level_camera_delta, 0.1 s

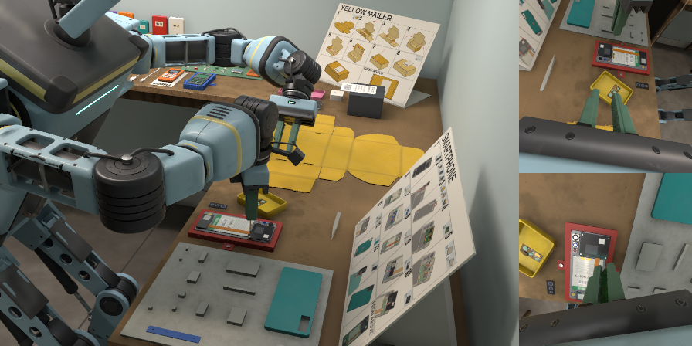R 9 596 932, 1 100 0, 14 0 -99, 8. L 77 550 1137, -21 70 -68, -95 0 30, 20. Base. Camera 676, 2 48 88, 100 -4 0

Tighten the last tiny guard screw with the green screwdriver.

R499504500500500500492 L500500500 B500500500
